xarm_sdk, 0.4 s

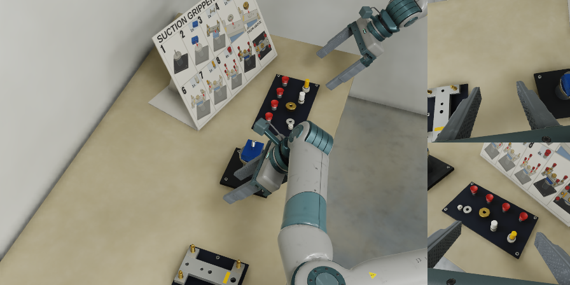R 563 -343 984, 61 29 -74, 42 -91 -1, 128. L 660 171 1013, 58 -1 -82, -1 -100 0, 62. Base. Camera 428 942 2062, 23 -63 -75, -94 -35 1
right.set_servo_cartesian([562.7, -342.9, 984.2, -179.5, -42.6, 24.3])
right.set_gripper_position(850)
left.set_servo_cartesian([660.2, 170.7, 1013.4, 179.7, -35.2, -0.2])
left.set_gripper_position(414)
base.move(0.0, 0.0, 0.0)

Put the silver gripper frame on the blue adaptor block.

right.set_servo_cartesian([563.1, -342.7, 984.0, -179.5, -42.6, 24.3])
left.set_servo_cartesian([661.3, 272.9, 981.6, 179.9, -41.5, -0.3])
base.move(-0.1, -0.1, 0.0)
